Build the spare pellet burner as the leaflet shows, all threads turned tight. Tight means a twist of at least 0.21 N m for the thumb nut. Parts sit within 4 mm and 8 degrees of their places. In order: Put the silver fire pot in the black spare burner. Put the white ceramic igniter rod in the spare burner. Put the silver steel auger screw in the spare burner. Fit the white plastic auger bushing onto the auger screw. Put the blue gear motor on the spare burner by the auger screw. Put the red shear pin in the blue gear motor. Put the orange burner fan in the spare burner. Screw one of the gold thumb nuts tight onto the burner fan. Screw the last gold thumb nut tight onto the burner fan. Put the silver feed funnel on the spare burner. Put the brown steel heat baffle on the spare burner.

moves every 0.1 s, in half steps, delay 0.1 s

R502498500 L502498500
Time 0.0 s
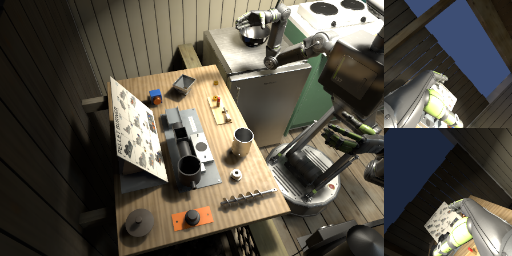C551 R569651527458502409409500542096t515488623i521606624m504606625r487607622l472604602e622726565 L613645376434490574571524567096t515512623i521394624m504394625r487393622l472396602e689725378

R502492500 L502492500
R502478498e500480502 L504478501e500482500
R504460499e500464500 L504462499e500464500
R504448501e498452502 L504450499e500452498
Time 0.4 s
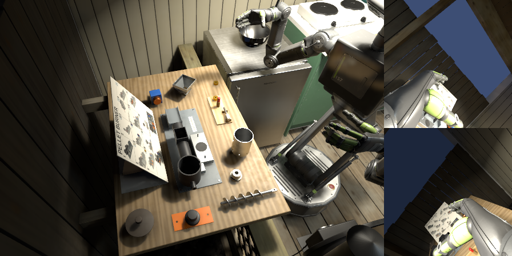C551 R569647527458502409409500542096t515488623i521606624m504606625r487607622l472604602e621722566 L613640376434490574571524567096t515512623i521394624m504394625r487393622l472396602e689721378

R504448501e495450503 L502450498e498452498
R502452498e498454502 L502452500e498456498
R502464498e505466495 L502464500e503464505
R504482501e509484491 L504480501e505480507
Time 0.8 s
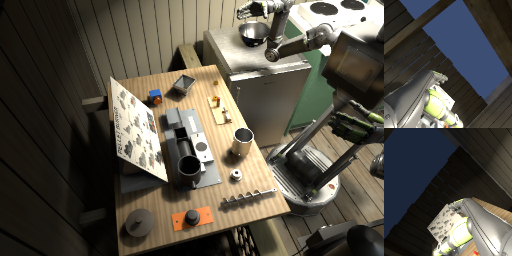C551 R569637527458503409409500542096t515488623i521606624m504606625r487607622l472604602e621712566 L613631376434490574571524567096t515512623i521394624m504394625r487393622l472396602e689712377

R504494501
hold
hold
hold
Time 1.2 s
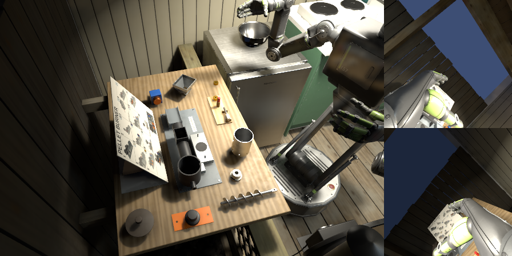C551 R569637527458503409409500542096t515488623i521606624m504606625r487607622l472604602e622712565 L613630376434490574571524567096t515512623i521394624m504394625r487393622l472396602e689711378

hold
L502498498 B504501497
B513504490
B523508481
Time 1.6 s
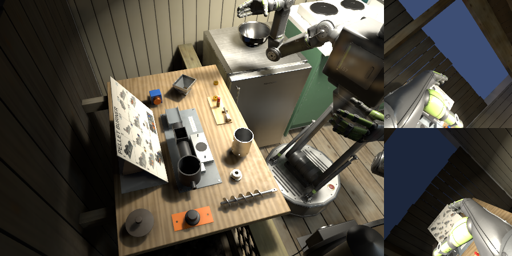C551 R569637528457502410410500543096t515488623i521606624m504606625r487607622l472604602e621712564 L610630376435490575572524565096t515512623i521394624m504394625r487393622l472396602e686711376

B533511472
B543513465
B550515460
B555516456
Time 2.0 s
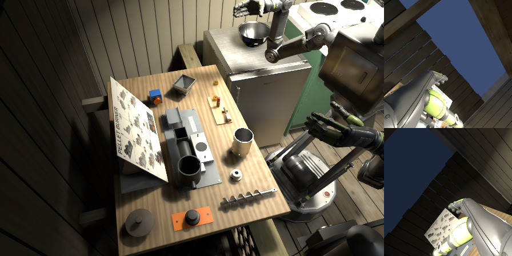C551 R561637526449502414414500551096t515488623i521606624m504606625r487607622l472604602e617712559 L588630371442490581578524558096t515512623i521394624m504394625r487393622l472396602e664711365

B558517453
B559517452
B558516453
B555515455
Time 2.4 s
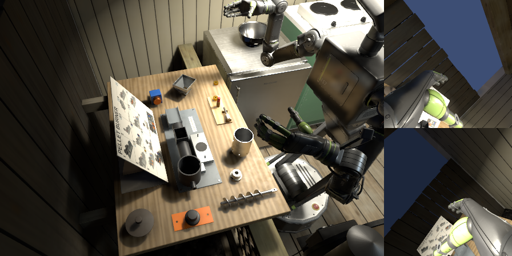C551 R550637526437503422422500563096t515488623i521606624m504606625r487607622l472604602e610712551 L554631369454490588585524547096t515512623i521394624m504394625r487393622l472396602e629711353

B549515459
B542513465
B534511472
B525508480
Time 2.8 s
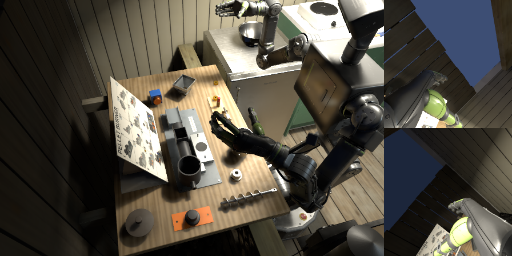C551 R542637528429503430430500571096t515488623i521606624m504606625r487607622l472604602e605712546 L529631371464490593590524537096t515512623i521394624m504394625r487393622l472396602e602711346

B514505488
hold
hold
hold
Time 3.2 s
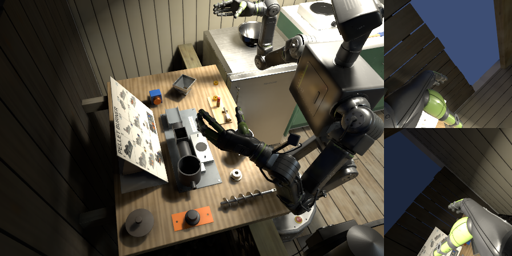C551 R541637529428502431431500572096t515488623i521606624m504606625r487607622l472604602e604712545 L525630372466490594590524535096t515512623i521394624m504394625r487393622l472396602e597711346

hold
hold
hold
hold
